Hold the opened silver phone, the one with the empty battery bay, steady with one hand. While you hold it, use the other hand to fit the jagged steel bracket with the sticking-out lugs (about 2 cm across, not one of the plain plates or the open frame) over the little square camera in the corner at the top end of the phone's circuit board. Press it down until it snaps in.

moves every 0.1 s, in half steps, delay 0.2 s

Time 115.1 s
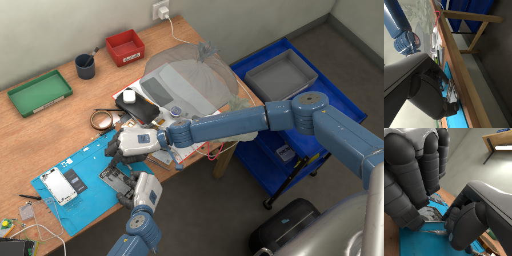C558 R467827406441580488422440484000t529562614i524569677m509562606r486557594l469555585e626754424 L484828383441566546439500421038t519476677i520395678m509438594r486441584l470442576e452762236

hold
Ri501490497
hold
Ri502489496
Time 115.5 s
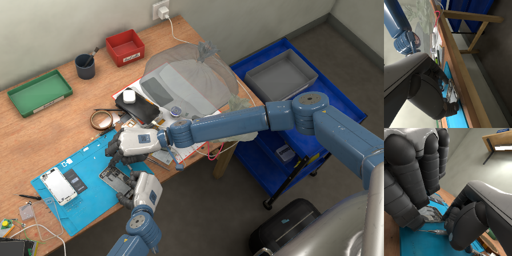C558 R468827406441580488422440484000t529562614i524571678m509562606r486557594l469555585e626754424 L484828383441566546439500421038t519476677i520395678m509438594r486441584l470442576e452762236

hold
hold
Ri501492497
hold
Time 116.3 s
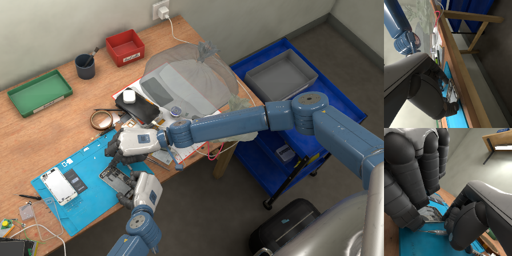C558 R467827406441580488422440484000t529562614i524568677m509562606r486557594l469555585e626754424 L484828383441566546439500421038t519476677i520395678m509438594r486441584l470442576e452762236

Ri502490496
Ri502488496
hold
R504524501
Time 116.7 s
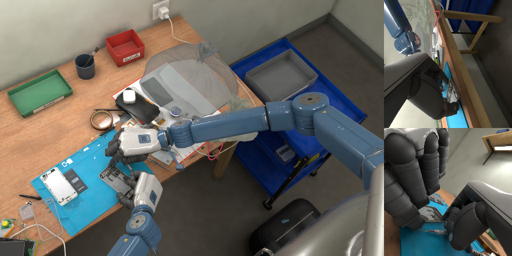C558 R468827406441580488422440484000t529562614i524571678m509562606r486557594l469555585e626754423 L484828383441566546439500421038t519476677i520395678m509438594r486441584l470442576e452762236

R504514501i502487495
R502500500
R502490500i502486495
R504482501499502496500
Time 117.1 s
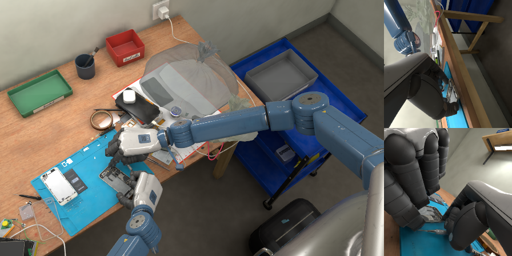C558 R468827406441580488422440484000t529562614i524570677m509562606r486557594l469555585e626754424 L484828383441566546439500421038t519476677i520395678m509438594r486441584l470442576e452762236

R504478501495510491500i501492497
R502478500488518485500
R500482498484522482500i500502501
R498484502483524480500t501501500i500503501
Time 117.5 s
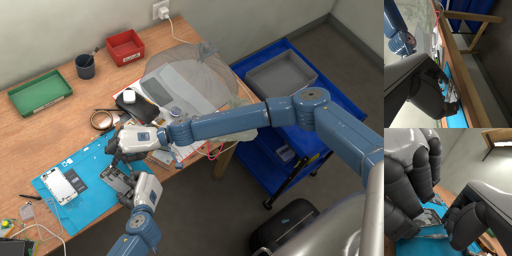C558 R468824407445583489418444489000t529562614i526561674m509562606r486557594l469555585e627751426 L484828383441566546439500421038t519476677i520395678m509438594r486441584l470442576e452762236

R500486502483526480500
R500488502485526480500i499503501
R503488504485524480500i499502501
R503488504485524480500e475474509
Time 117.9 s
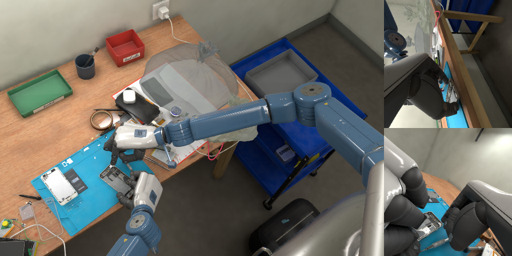C558 R468822407455588487411456512000t530561614i526563675m509562606r486557594l469555585e626747428 L484828383441566546439500421038t519476677i520395678m509438594r486441584l470442576e452762236

R504494503483524480500i499503501e475476507
R503494504483524480500i499503501
R505496505485524480500
R505496507485524480500
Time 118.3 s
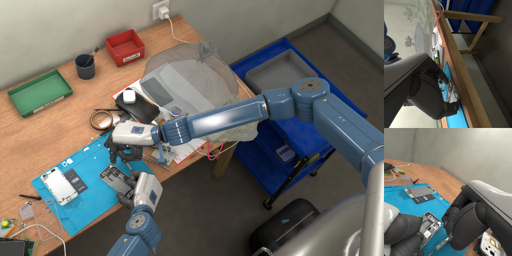C558 R469821408465592483410471532000t530562614i525566676m509562606r486557594l469555585e623743429 L484828383441566546439500421038t519476677i520395678m509438594r486441584l470442576e452762236

R505498507485524480500
R505500509485524480500
R507502507485522482500e474486499
R507502507488518485500e478486501
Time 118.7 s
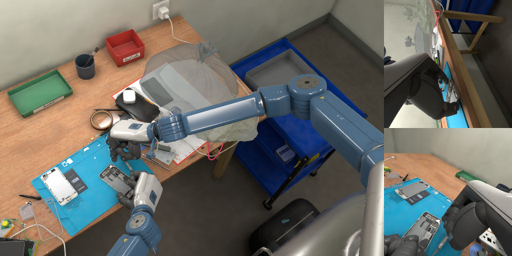C558 R470821409474594477415489551000t530562614i524568677m509562606r486557594l469555585e619740429 L484828383441566546439500421038t519476677i520395678m509438594r486441584l470442576e452762236

R504500503495510491500
hold
hold
hold
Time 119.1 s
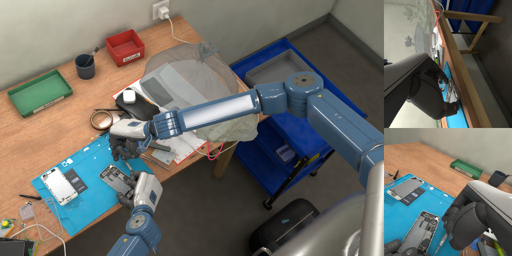C558 R471821410480594473420500560000t530562614i524568677m509562606r486557594l469555585e616738430 L484828383441566546439500421038t519476677i520395678m509438594r486441584l470442576e452762236

hold
hold
hold
Lt501495500i502505500
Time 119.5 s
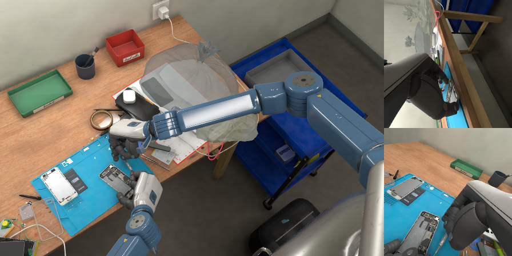C558 R471821410480594473420500560000t530562614i524568677m509562606r486557594l469555585e615738430 L484828383441566546439500421038t519476677i520395678m509438594r486441584l470442576e452762236

hold
hold
hold
hold
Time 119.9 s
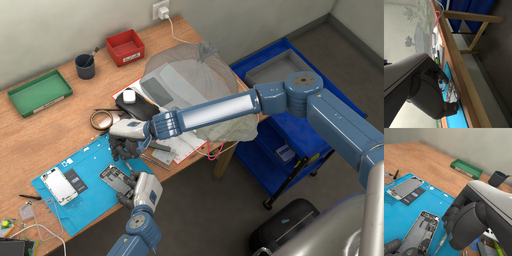C558 R471821410480594473420500560000t530562614i524568677m509562606r486557594l469555585e615738430 L484828383441566546439500421038t519476677i521395678m509438594r486441584l470442576e452762236

hold
hold
hold
hold
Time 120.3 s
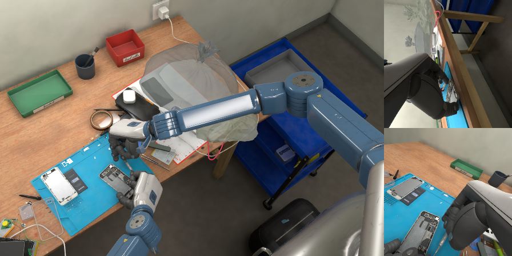C558 R471821410480594473420500560000t530562614i524568677m509562606r486557594l469555585e615738430 L484828383441566546439500421038t519476677i521395678m509438594r486441584l470442576e452762236

hold
Lt503494499
hold
hold
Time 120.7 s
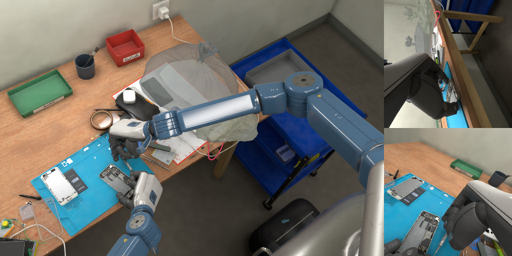C558 R471821410480594473420500560000t530562614i524568677m509562606r486557594l469555585e615738430 L484828383441566546439500421038t519476677i521395678m509438594r486441584l470442576e452762236

hold
hold
hold
hold
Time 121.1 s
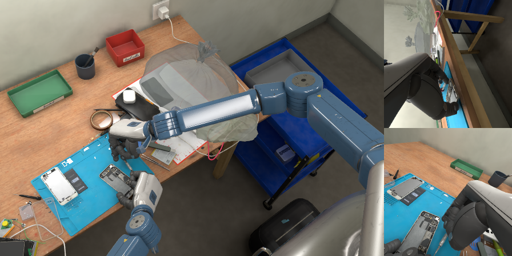C558 R471821410480594473420500560000t530562614i524568677m509562606r486557594l469555585e615738430 L484828383441566546439500421038t519475676i521395678m509438594r486441584l470442576e452762236

hold
hold
hold
hold
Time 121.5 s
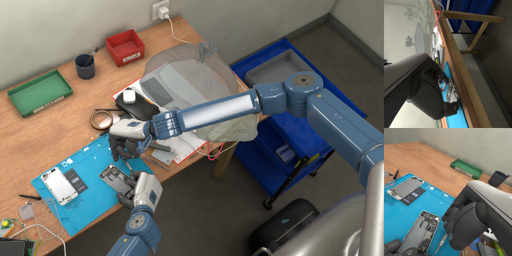C558 R471821410480594473420500560000t530562614i524568677m509562606r486557594l469555585e615738430 L484828383441566546439500421038t519475676i521395678m509438594r486441584l470442576e452762236

hold
hold
hold
hold
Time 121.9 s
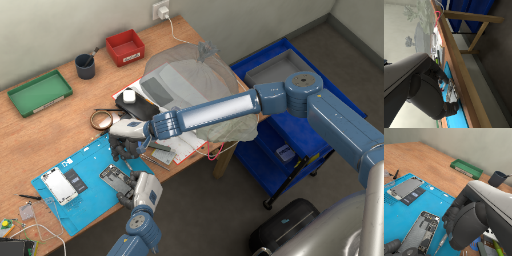C558 R471821410480594473420500560000t530562614i524568677m509562606r486557594l469555585e615738430 L484828383441566546439500421038t519475676i521395678m509438594r486441584l470442576e452762236

hold
hold
hold
hold
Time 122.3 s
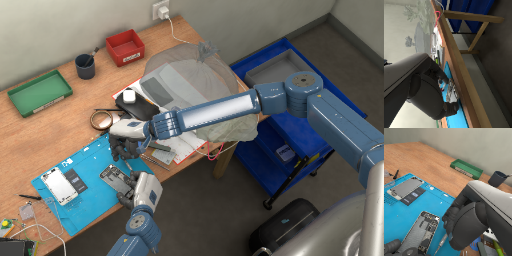C558 R471821410480594473420500560000t530562614i524568677m509562606r486557594l469555585e615738430 L484828383441566546439500421038t519475676i521395678m509438594r486441584l470442576e452762236

hold
hold
hold
hold
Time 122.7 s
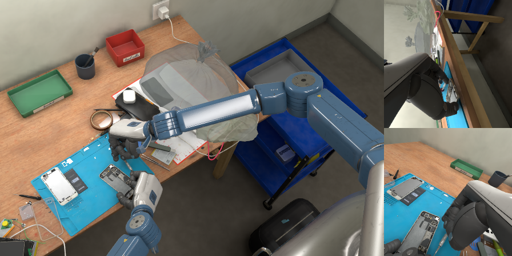C558 R471821410480594473420500560000t530562614i524568677m509562606r486557594l469555585e615738430 L484828383441566546439500421038t519475676i521395678m509438594r486441584l470442576e452762236

hold
hold
hold
hold
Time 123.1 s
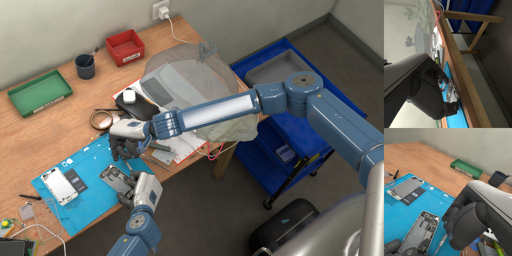C558 R471821410480594473420500560000t530562614i524568677m509562606r486557594l469555585e615738430 L484828383441566546439500421038t519475676i521395678m509438594r486441584l470442576e452762236

hold
hold
hold
hold
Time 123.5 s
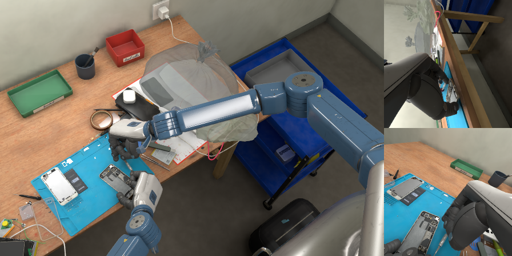C558 R471821410480594473420500560000t530562614i524568677m509562606r486557594l469555585e615738430 L484828383441566546439500421038t519475676i521395678m509438594r486441584l470442576e452762236

hold
hold
Lt504495500
R504496499502498502500
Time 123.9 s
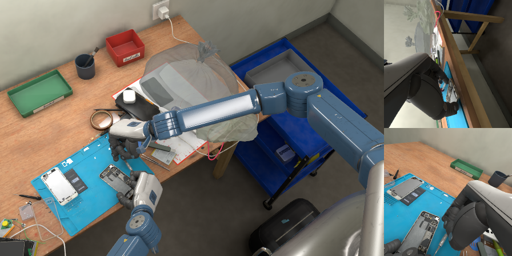C558 R471821410480594473420500560000t530562614i524568677m509562606r486557594l469555585e615738430 L484828383441566546439500421038t519475676i521395678m509438594r486441584l470442576e452762236

R504490499509490505500
R506486499517480508500
R506482501522474511500
R508484503522474511500
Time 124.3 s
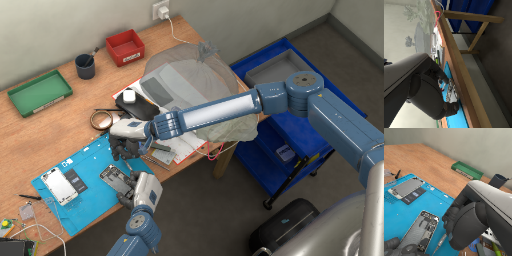C558 R471820410479595476417496556000t530562614i524568677m509562606r486557594l469555585e616738430 L484828383441566546439500421038t520476676i521395678m509438594r486441584l470442576e452762236

R511486505522474511500
R510488503522474511500
R511490505522474511500
R511492505522474511500e515482510
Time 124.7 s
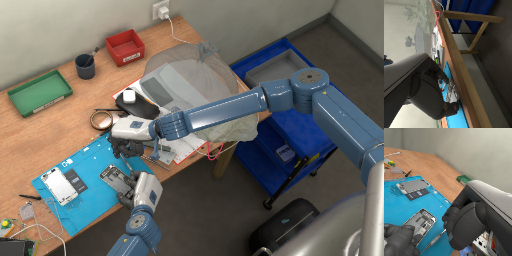C558 R473818411476596488409481537000t530562614i524568677m509562606r486557594l469555585e620736432 L484828383441566546439500421038t520476676i521395678m509438594r486441584l470442576e452762236

R513494506522474511500
R513494506520476512500
R511496507515480508500
R507496505511486507500
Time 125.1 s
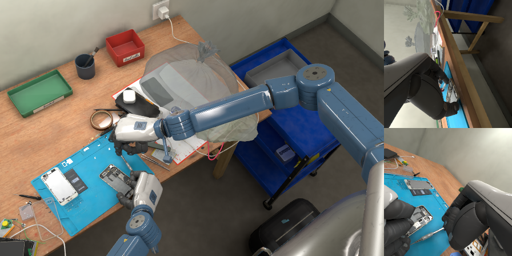C558 R474816413469595499406470515000t530562614i524568677m509562606r486557594l469555585e624733434 L484828383441566546439500421038t520476677i521395678m509438594r486441584l470442576e452762236

hold
R504500499500498500500
hold
hold
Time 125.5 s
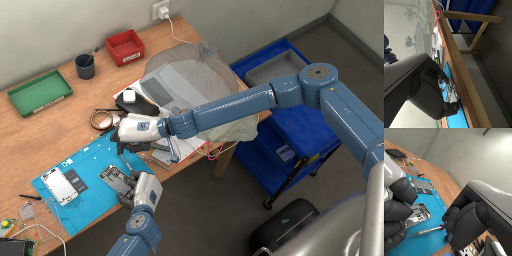C558 R475816414466594503406466505000t530562614i524568677m509562606r486557594l469555585e626732435 L484828383441566546439500421038t520476677i521395678m509438594r486441584l470442576e452762236

R504484499 L502500500t502495500
R504466501 L502496500t501498500i500502500
R507452507 L502494500t500501500i500499500
R511450511 L502488498
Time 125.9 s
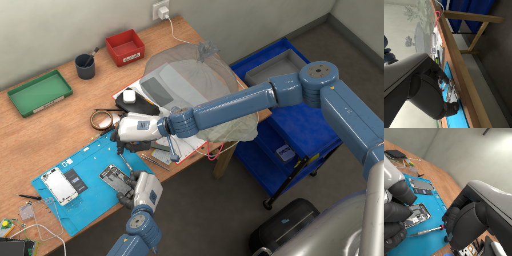C558 R475814415466594502406466505000t530562614i524568677m509562606r486557594l469555585e626731435 L484828383441567546439500421038t520476677i521395678m509438594r486441584l470442576e452762236

R516450518 L503472494t500501500i500499500
R519454522 L504452487t500502500i500496500m500500502r500501502l500501502
R524458529 L507442473t501505500i500493500m500501507r500502504l500502505
R526464531 L508442457t501508500i500490500m500500508r500502507l500502506e478462475
